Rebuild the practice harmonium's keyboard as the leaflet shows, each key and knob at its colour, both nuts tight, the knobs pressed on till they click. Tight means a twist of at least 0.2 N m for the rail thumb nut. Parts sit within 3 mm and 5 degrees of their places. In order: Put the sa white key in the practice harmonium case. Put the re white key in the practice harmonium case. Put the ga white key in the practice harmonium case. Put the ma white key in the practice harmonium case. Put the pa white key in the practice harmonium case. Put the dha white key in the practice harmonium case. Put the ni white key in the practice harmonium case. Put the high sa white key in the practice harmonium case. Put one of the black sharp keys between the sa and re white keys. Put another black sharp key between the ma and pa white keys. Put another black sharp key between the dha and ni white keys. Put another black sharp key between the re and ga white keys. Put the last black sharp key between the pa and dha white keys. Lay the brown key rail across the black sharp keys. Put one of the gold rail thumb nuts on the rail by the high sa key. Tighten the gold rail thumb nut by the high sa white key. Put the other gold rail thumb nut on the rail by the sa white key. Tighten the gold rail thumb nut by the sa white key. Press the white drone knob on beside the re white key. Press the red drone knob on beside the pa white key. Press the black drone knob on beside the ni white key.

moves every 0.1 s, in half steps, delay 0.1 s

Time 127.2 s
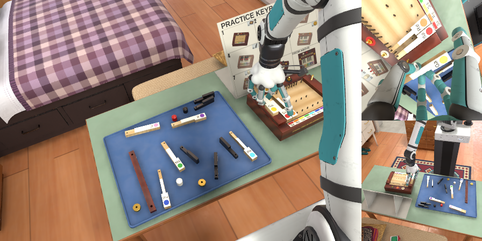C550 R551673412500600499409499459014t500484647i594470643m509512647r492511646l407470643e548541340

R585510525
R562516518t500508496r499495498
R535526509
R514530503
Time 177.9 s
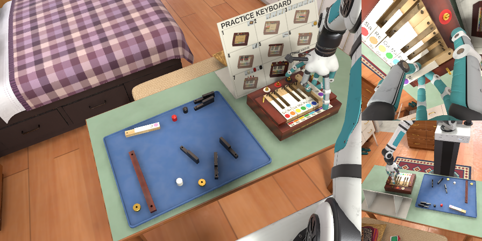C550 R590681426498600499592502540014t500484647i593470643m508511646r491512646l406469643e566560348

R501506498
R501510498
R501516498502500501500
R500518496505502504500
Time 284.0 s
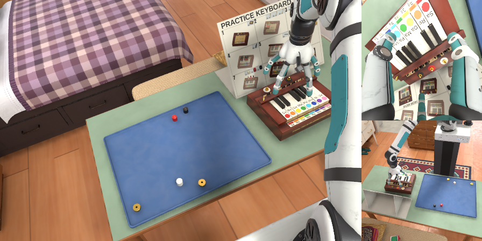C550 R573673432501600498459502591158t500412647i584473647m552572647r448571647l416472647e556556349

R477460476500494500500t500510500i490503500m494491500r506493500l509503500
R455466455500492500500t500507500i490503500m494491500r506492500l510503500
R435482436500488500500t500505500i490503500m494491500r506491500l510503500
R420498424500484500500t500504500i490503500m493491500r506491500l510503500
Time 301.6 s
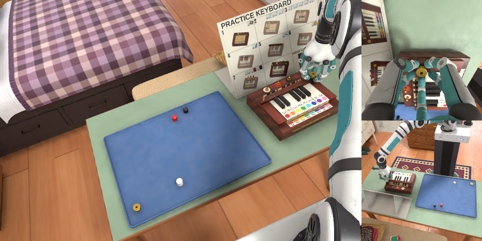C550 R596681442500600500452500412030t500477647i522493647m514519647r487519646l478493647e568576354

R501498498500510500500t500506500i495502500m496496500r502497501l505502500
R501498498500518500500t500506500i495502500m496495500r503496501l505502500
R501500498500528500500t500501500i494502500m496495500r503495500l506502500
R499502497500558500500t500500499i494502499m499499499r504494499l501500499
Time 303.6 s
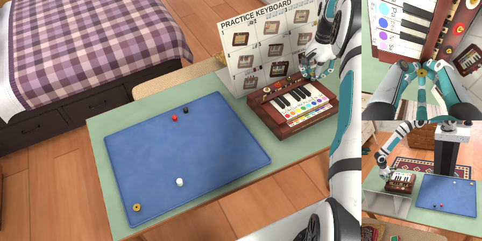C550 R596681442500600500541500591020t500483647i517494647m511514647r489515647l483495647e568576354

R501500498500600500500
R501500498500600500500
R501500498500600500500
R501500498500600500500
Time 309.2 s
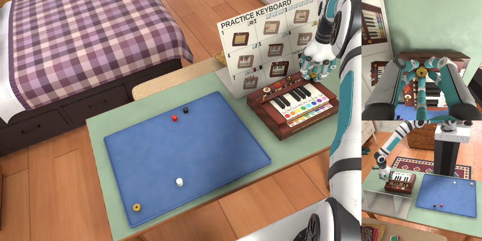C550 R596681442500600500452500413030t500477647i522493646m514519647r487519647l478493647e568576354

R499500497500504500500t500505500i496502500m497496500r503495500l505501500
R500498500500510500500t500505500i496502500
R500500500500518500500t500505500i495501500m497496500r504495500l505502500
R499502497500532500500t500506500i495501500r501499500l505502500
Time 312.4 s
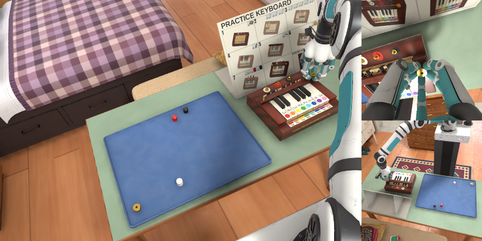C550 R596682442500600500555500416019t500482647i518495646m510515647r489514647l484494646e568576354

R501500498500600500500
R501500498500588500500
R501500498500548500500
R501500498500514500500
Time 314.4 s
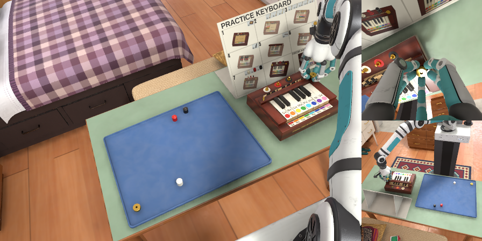C550 R596682442501600500572499430029t500477647i521494646m513518646r487518646l479493646e568577354

R499500497499398502500i500499500
R501502498500400500500
R501500498502400501500r501500500l500501500
R499500497500400500500i501500500
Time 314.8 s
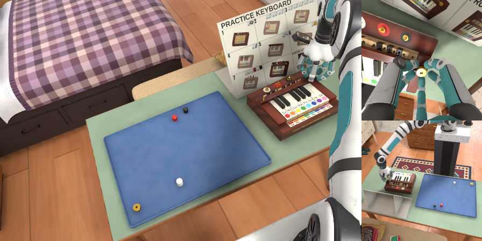C550 R596682442500600500600500500031t500477647i521493646m514519646r486519647l478492646e568577354

R501500498500400500500
R499500497500400500500
R501500498500400500500
R499500497500398500500
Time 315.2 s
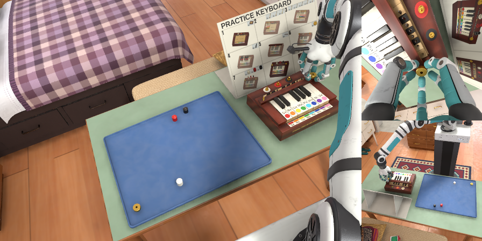C550 R596682442500600500571500570030t500477647i522493646m514519646r487519646l478493646e568576354

R499502497500398500500
R501500498500400500500
R501500498500400500500
R501500498500400500500
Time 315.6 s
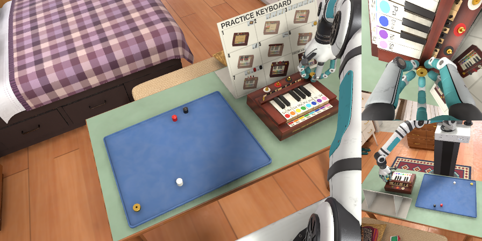C550 R596682442500600500502500600030t500477647i522493646m514519646r487519646l478493646e568576354

R499500497500400500500
R499502497500400500500
R501502498500400500500
R501500498500400500500
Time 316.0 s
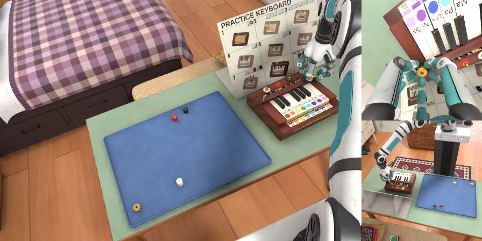C550 R596682442500600500432500573030t500477647i522493646m514519646r487519646l478493646e568577354

R499500497500398500500
R498500499500398500500
R500500500500400500500
R501500498502400501500
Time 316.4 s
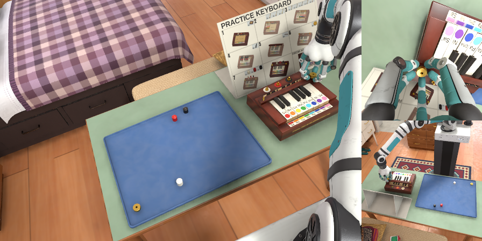C550 R596682442500600499400500504030t500477647i522493646m514519646r487519646l478493646e568577354

R501500498502400501500
R501500498501400498500
R499502497501400498500
R499500497500408500500
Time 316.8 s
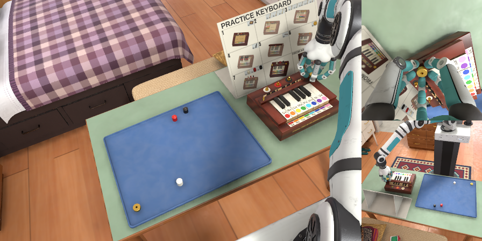C550 R596682442500600500426500433030t500477647i522493646m514519646r487519646l478493646e568576354

R501500498500446500500
R501500498
R499500497500498500500
hold
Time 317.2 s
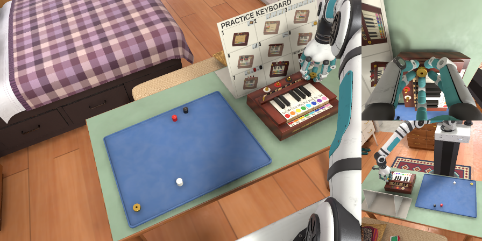C550 R596682442500600500452500412030t500477647i522493646m514519646r487519646l478493646e568576354

hold
R499500497500504500500t500503499i498500500m499499500r501498500l501500500
R499500497500510500500t500506499i496501500m498496500r502496500l504501500
R499500497502518501500
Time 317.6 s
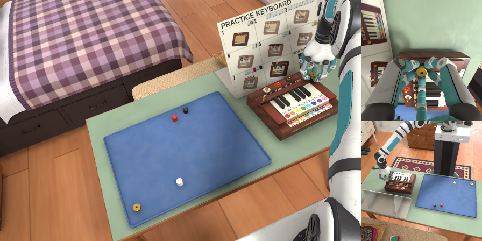C550 R596681442500600500449500414027t500479646i521493647m513518646r487518647l479493646e568576354

R499500497502528501500t500505500i495502500m498496500r503496500l504501500
R501500498500558500500t500499500i495502500m497496500r503496500l504501500
R501502498500586500500i500501500r500499500l504501500
R499502497500598500500t500504498i496502497m497497498r502496497l504501498
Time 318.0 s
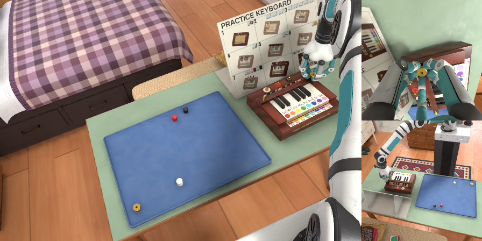C550 R596681442500600500418500443023t500480647i518494648m512515647r489516648l482494647e568576354

R499502497500600500500t500508497i491504494m494493495r506492494l508503495
R501502498500600500500t500512495i486505492m491490492r509488492l513504492
R501500498500600500500
R499500497500600500500
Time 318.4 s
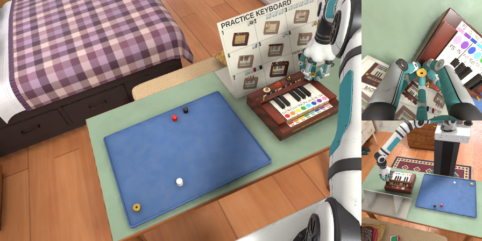C550 R596682442500600500401500516020t500483646i517494646m511514646r490515646l483495646e568576354

R499500497500600500500
R499500497500600500500
R499500497500600500500
R499500497502600501500
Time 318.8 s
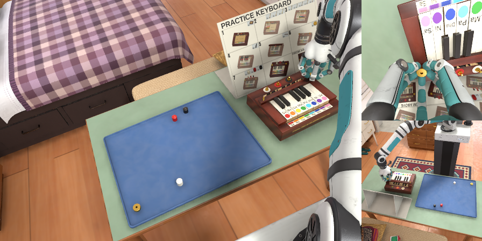C550 R596682442501600500440500580020t500483646i517494646m511514646r490515646l483495646e568576354

R501500498502600501500
R501500498499602502500
R501500498500602500500
R501500498500600500500
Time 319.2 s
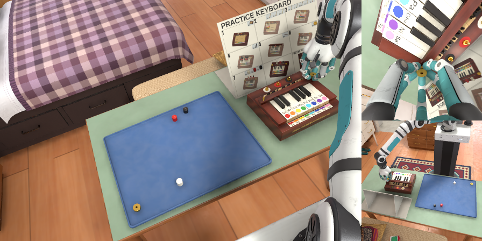C550 R596682442500600500514500599020t500483646i517494646m511514646r490515646l483495646e568576354

R499500497500600500500
R501500498500600500500
R501500498502600501500
R501500498502600501500
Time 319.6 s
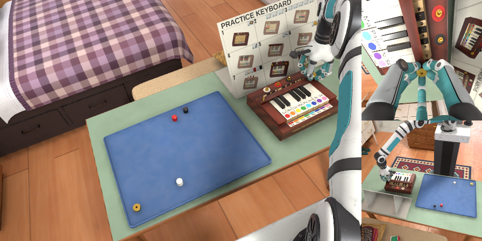C550 R596682442500600500578500562020t500483646i517494646m511514646r490515646l483495646e568576354

R501500498500600500500
R501500498500600500500
R499500497500600500500
R499500497500600500500
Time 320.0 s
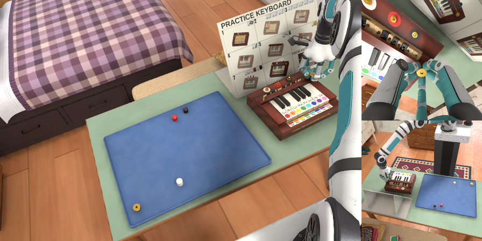C550 R596682442500600500599500490020t500483646i517494646m511514646r490515646l483495646e568576354

R499500497500600500500
R499500497500600500500t500510495i488505494m490491493
R501500498500600500500
R499500497500600500500
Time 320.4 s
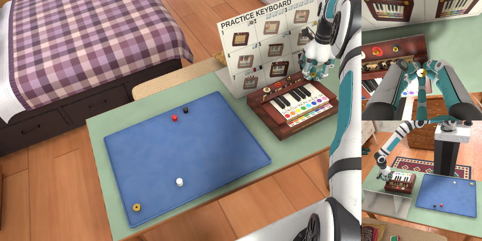C550 R596682442500600500565500424020t500483646i517495646m511514646r490515646l483495646e568577354

R500500496500600500500
R500500496500602500500
R499500497500592500500
R499500497500554500500
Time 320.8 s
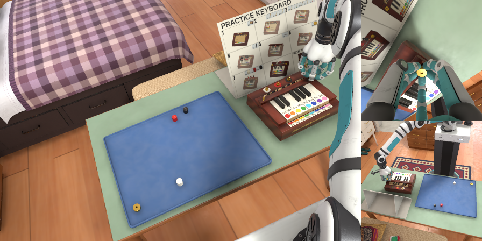C550 R596682442500600500495500400020t500483646i517495646m511514646r490515646l483495646e568576354

hold
hold
Ri489505493l511503494
R499500497500496500500t500505498i494502497m496496497r504495497l505502498
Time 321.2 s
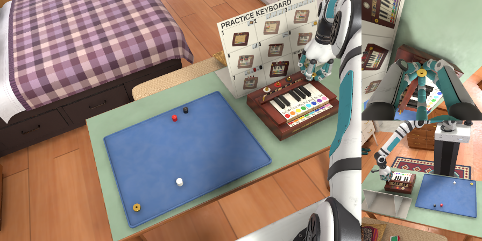C550 R596682442500600500488500401020t500483646i517495646m511514646r490515646l483495646e568576354

R499500497500492500500t500499500i499500500m500500501r500500501l500500501
R499500497500486500500i501500500m500501500r500501500l499500500
R499502497500476500500m500501500r500501500
R499502497500444500500t500500499i501499499m500501499r500501499l499500499
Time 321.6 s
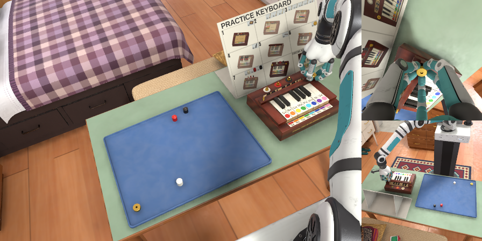C550 R596682442500600500500500400023t500481647i519495647m512516647r489516647l481494647e568576354

R499502497500412500500t500499499m501501499r499501499l498500499
R501500498500398500500t500497500i503498500m503502500r498502500l497499500
R501500498500396500500t500497500m503502500
R501500498500396500500i502499500m501501500l499500500
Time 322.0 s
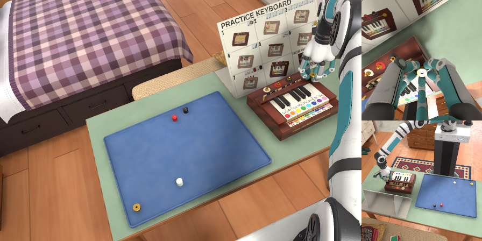C550 R596682442500600500567500425028t500478647i521493647m514518646r488518646l479494646e568577354

R501500498500396500500l500499500
R501500498502398501500l500499500
R499500497502398501500
R499500497500396500500
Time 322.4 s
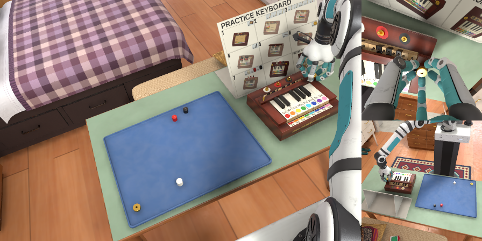C550 R596682442500600500600500495029t500477646i522493646m514518646r487518647l479493646e568576354

R501500498500396500500
R501500498500396500500
R501500498500396500500m500501500
R499500497500396500500
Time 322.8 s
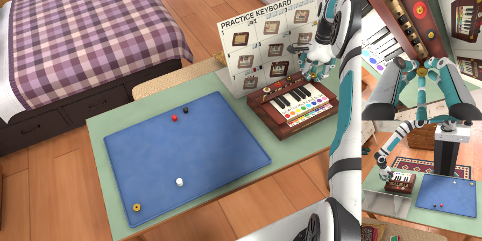C550 R596682442500600500573500568029t500477646i522493646m514518646r487518647l479493646e568576354

R499502497500398500500
R501500498500398500500
R501500498500396500500
R501500498500396500500
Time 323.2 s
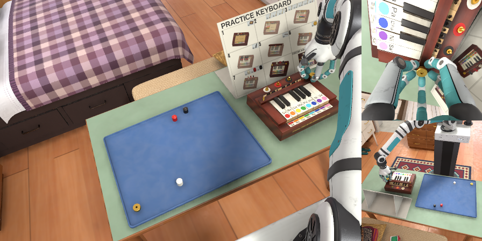C550 R596682442500600500503500600029t500477646i522493646m514519646r487518647l479493646e568576354

R498502499500396500500
R498502499500396500500
R499500497500396500500
R501498498502396501500
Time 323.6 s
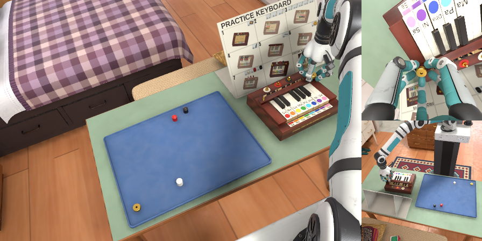C550 R596682442500600500430500572029t500477646i522493646m514519646r487518647l479493646e568577354

R501500498502398501500
R501502498500398500500
R499502497501396498500
R499500497501396498500
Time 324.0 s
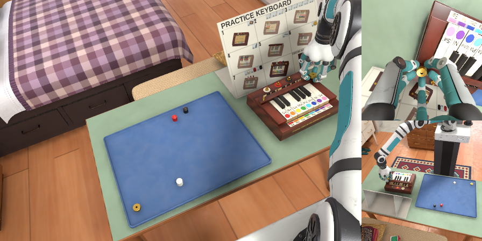C550 R596682442500600500400500500029t500477646i522493646m514519646r487518647l479493646e568576354

R501498498500396500500
R501500498500398500500
R501502498500428500500
R499500497500470500500
